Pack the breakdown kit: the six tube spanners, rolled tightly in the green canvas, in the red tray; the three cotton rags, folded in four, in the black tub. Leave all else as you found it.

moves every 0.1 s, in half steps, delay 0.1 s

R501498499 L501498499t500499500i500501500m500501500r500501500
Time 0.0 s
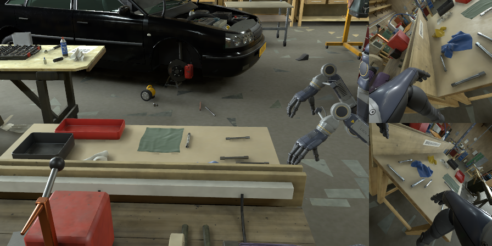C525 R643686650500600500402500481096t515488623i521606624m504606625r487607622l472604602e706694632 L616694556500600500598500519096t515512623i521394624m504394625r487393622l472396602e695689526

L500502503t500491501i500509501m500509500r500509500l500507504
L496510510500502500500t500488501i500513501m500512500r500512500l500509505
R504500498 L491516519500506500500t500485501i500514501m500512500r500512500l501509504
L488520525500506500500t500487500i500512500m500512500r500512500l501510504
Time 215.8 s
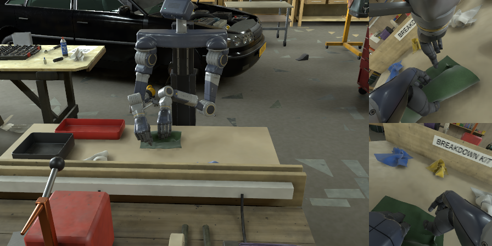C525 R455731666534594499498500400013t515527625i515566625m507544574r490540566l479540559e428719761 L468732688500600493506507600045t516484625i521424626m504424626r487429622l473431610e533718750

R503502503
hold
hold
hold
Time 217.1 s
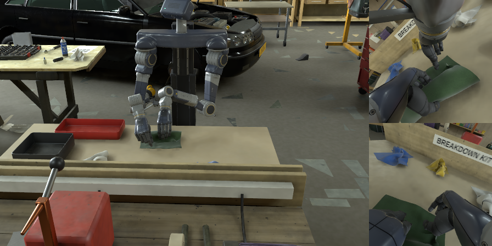C525 R455731666534594499498500400013t515527625i515566625m507544574r490540566l479540559e429720761 L468732688500600493506507600045t516484625i521424626m504424626r487429622l473431610e533718750

hold
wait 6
R500504503500502500500
R500508503
R500508503
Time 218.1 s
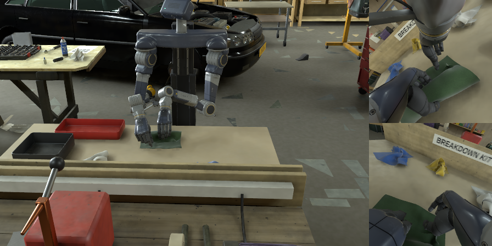C525 R455732667534594499497500400013t515527625i515566625m507544574r490540566l479540559e429720762 L468732688500600493506507600045t516484625i521424626m504424626r487429622l473431610e533718750

R500508503
hold
hold
hold
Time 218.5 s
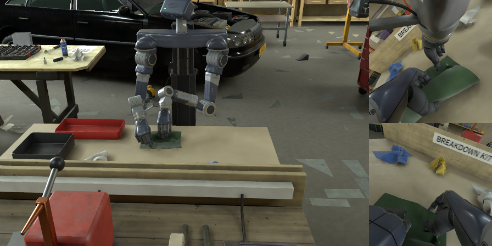C525 R455734667534594499497500400013t515527625i515566625m507544574r490540566l479540559e430720763 L468732688499600493506507600045t516484625i521424626m504424626r487429622l473431610e533718750

hold
hold
R500500500
hold
R500498500
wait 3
R501500501
R503502503
R504504501
R504504501
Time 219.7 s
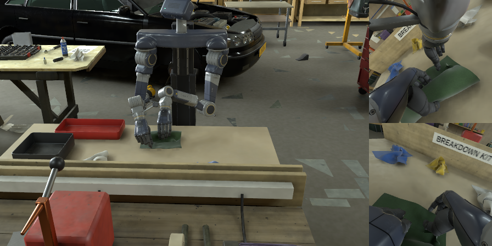C525 R455734667534594499497500400013t515527625i515566625m507544574r490540566l479540559e430720763 L468732688500600493506507600045t516484625i521424626m504424626r487429622l473431610e533718750

hold
R501502501
R501504501
R503506503
hold
Rt499500500
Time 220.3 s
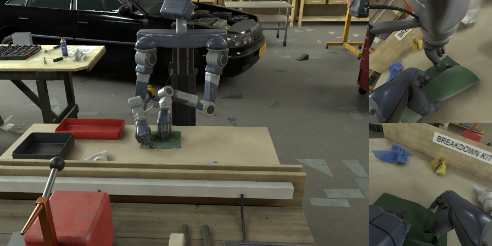C525 R455734667534594499497500400013t515527624i515566625m507544574r490540566l479540559e430720763 L468732688499600493506507600045t516484625i521424626m504424626r487429622l473431610e533718750

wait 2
Rt499501500i500499500
R503504503t499505500i500496500
R503504506t500505500
R503504508t500505500i500496500
R502504510t500505500i500495500
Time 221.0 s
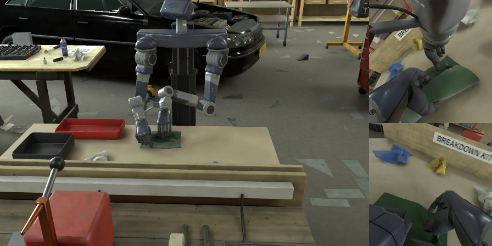C525 R456734667534594499497500400009t515530624i515563625m507544574r490540566l479540559e430720764 L468732688500600493506507600045t516484625i521424626m504424626r487429622l473431610e533718750

R502504510t500504500
R502504510t500504500i501495500
R502502510t499504500i500495500
R503504511t499504500i500495500
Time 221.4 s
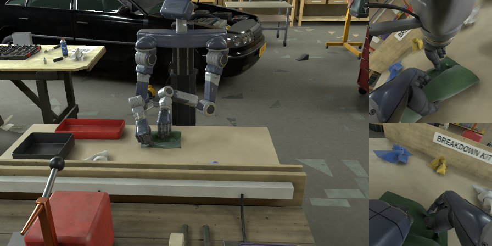C525 R455734669534594499497500400000t516536624i516558626m507544574r490540566l479540559e431721765 L468732688499600493506507600045t516484625i521424626m504424626r487429622l473431610e533718750

Rt499504500i501494500
Rt500504500i501494499
Rt500504500i501493498
Rt500505500i501495499
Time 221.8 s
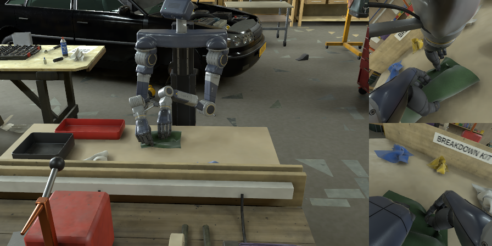C525 R456734670534594499497500400000t516539625i516555626m507544574r490540566l479540559e432721766 L468732688499600493506507600045t516484625i521424626m504424626r487429622l473431610e533718750

R503504503t500507498i501490497
Rt501518493i503479492m500500497r500501498l500500498
Rt503528487i506469485r500500497
Rt503530486i505468484m500500497r500500497l501500497
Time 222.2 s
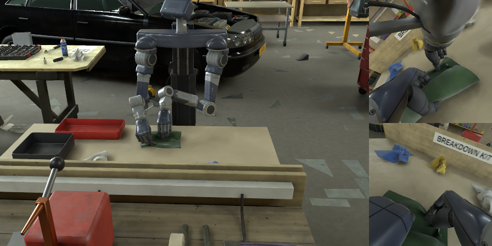C525 R455734670534594499497500400000t516540625i519554627m507544572r490540565l479540558e432721766 L468732688499600493506507600045t516484625i521424626m504424626r487429622l473431610e533718750

Rm500500497r500500497
Rm500500497r500500497l501501498
Rt504529486m500500497r500500497l500500498
Rm500500497r500500497l500500498
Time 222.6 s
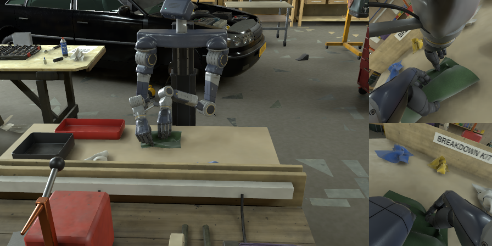C525 R456734670534594499497500400000t514541625i517553626m507544569r490540561l479540555e432721766 L468732688499600493506507600045t516484625i521424626m504424626r487429622l473431610e533718750

Rm500500497l500500498
Rm500500497r500501497l500501498
R500502503m500500497l500501498
R500498503500500497500m500501498
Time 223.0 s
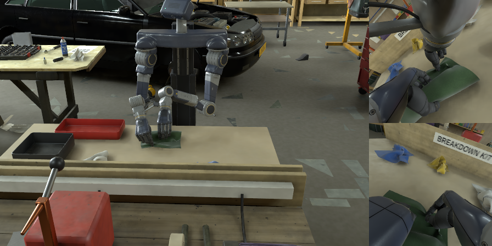C525 R456734670534594499497500400000t514541625i517553626m507544565r490541558l479541552e432721766 L468732688499600493506507600045t516484625i521424626m504424626r487429622l473431610e533718750

R499494504500500494500m500501498r499501499l500501499
R500488506500500494500t504526488i506472486
R500484506500500494500t503518493i504480492r500501499l500501499
R499484507500500494500t502514495i503483494r500502499
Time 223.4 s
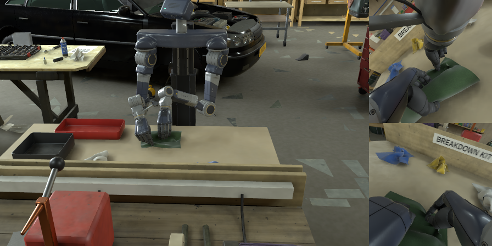C525 R456733671537593499497500400000t514541625i516553626m507545563r490542556l478542551e432721766 L468732688500600493506507600045t516484625i521424626m504424626r487429622l473431610e533718750

R499486507500500494500
R500486508500500492500
R500486508500500492500
R500488511500500492500
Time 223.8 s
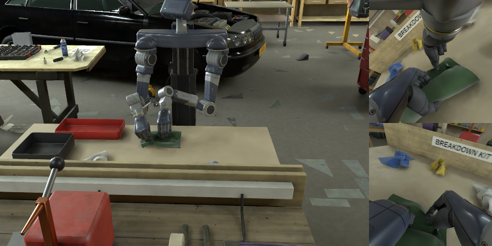C525 R455730672542591499497500400000t514540625i516553626m507545562r490543556l478542551e432721767 L468732688500600493506507600045t516484625i521424626m504424626r487429622l473431610e533718750

R500490511500498492500
R500490511500498492500
R499490513500500492500
R501490514500500492500
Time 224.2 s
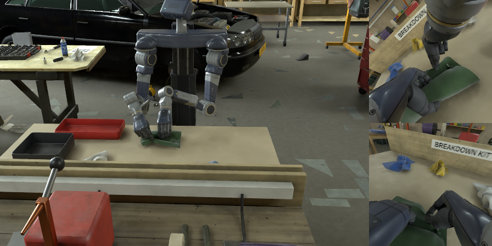C525 R455727674548588499498500400000t514540625i516553626m507545562r490543556l478542551e434721769 L468732688500600493506507600045t516484625i521424626m504424626r487429622l473431610e533718750

R501490514500500492500
R501492514500500492500
R502494513500500492500
R502494513501500493500
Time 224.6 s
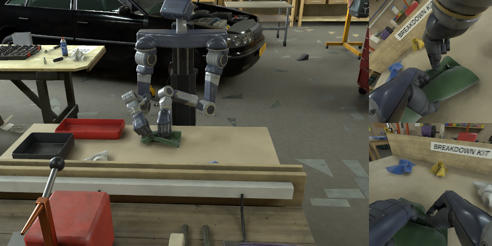C525 R456726677554584498498500400000t514540625i516553626m507545562r490543556l478542551e435722771 L468732688500600493506507600045t516484625i521424626m504424626r487429622l473431610e533718750

R500494511501500493500
R500496508
R502498507500500497500
hold
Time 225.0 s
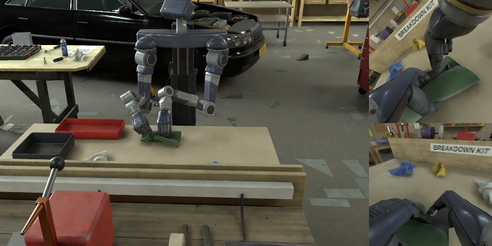C525 R456725679557582499497500400000t514540625i516553626m507545562r490543556l478542551e437722772 L468732688500600493506507600045t516484625i521424626m504424626r487429622l473431610e533718750

hold
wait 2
R502498504
R502496507
R502494507
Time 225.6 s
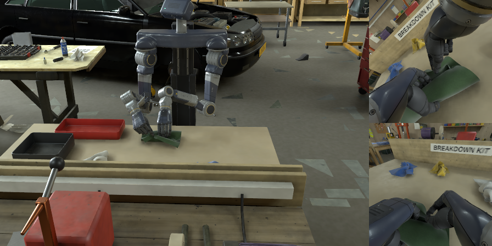C525 R456724680558582499497500400000t514540625i516553626m507545562r490543556l478542551e437722772 L468732688500600493506507600045t516484625i521424626m504424626r487429622l473431610e533718750

R502492507
R502492507499500501500
R502494507
R502496507
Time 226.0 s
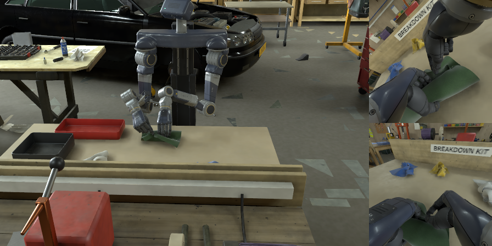C525 R456723681557582498497500400000t514540625i516553626m507545562r490543556l478542551e438722773 L468732688499600493506507600045t516484625i521424626m504424626r487429622l473431610e533718750

R503496506
R502496504
hold
hold
hold
